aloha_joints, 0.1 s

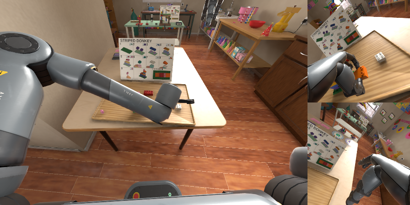R joints 109 65 -66 62 -102 95 -145, 644 -243 1152, 0 0 -100, 95 -30 0, 96, tips 17 -13 122, 29 106 123, 6 107 125, -18 107 121. L joints 105 37 -101 122 57 -74 119, 486 -81 796, 1 -1 -100, -100 -3 -1, 14, tips 17 -25 108, 26 -66 109, 6 -44 68, -13 -41 59. Torso joints 468. Base. Camera 130 -4 1223, 68 -3 -73, -5 -100 0
[1.828, 0.640, -1.766, 2.127, 0.993, -1.293, 2.075, 0.15, 0.017, -0.025, 0.108, 0.026, -0.066, 0.109, 0.006, -0.044, 0.068, -0.013, -0.041, 0.059, 1.900, 1.140, -1.146, 1.078, -1.776, 1.654, -2.526, 1.00, 0.017, -0.013, 0.122, 0.029, 0.106, 0.123, 0.006, 0.107, 0.125, -0.018, 0.107, 0.121, 0.468, 0.000, 0.000, 0.000]

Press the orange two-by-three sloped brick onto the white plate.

[1.851, 0.813, -1.747, 2.208, 1.031, -1.274, 1.980, 0.00, 0.019, -0.037, 0.103, 0.025, -0.053, 0.103, 0.006, -0.044, 0.066, -0.013, -0.041, 0.058, 1.898, 1.142, -1.146, 1.083, -1.775, 1.652, -2.524, 1.00, 0.017, -0.013, 0.122, 0.029, 0.106, 0.124, 0.006, 0.107, 0.125, -0.018, 0.107, 0.121, 0.469, 0.000, 0.000, 0.000]
